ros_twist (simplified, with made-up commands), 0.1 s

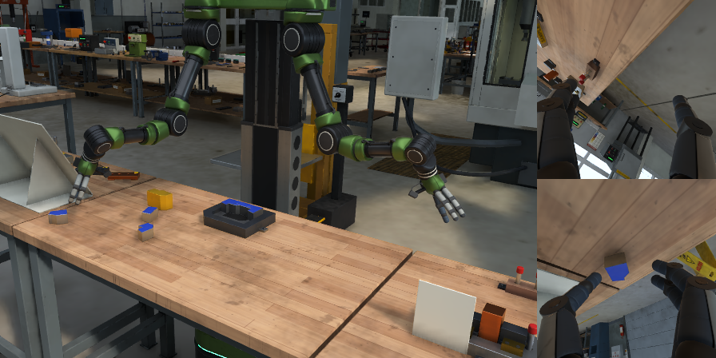R 653 -364 990, 37 -21 -90, 69 72 12, 69, tips 0 -44 146, 12 43 147, -12 42 147. L 247 825 1026, 19 62 -77, -83 -32 -46, 126, tips 0 75 145, 12 -74 147, -12 -74 147. Base. Camera 1803 992 1621, -84 -44 -32, -47 88 2

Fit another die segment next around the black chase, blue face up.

right_twist: {linear: {x: 0.049, y: -0.086, z: -0.060}, angular: {x: -0.01, y: 0.23, z: 0.23}}
right_gripper: {position: 0.070}
right_thumb: {thumb_x: 0.000, thumb_y: 0.000, thumb_z: 0.000}
right_index: {index_x: 0.000, index_y: 0.000, index_z: 0.000}
right_middle: {middle_x: 0.000, middle_y: 0.000, middle_z: 0.000}
left_twist: {linear: {x: 0.000, y: 0.000, z: 0.000}, angular: {x: 0.00, y: 0.00, z: 0.00}}
left_gripper: {position: 0.126}
left_thumb: {thumb_x: 0.000, thumb_y: 0.000, thumb_z: 0.000}
left_index: {index_x: 0.000, index_y: 0.000, index_z: 0.000}
left_middle: {middle_x: 0.000, middle_y: 0.000, middle_z: 0.000}
cmd_vel: {linear: {x: 0.000, y: 0.000}, angular: {z: 0.00}}
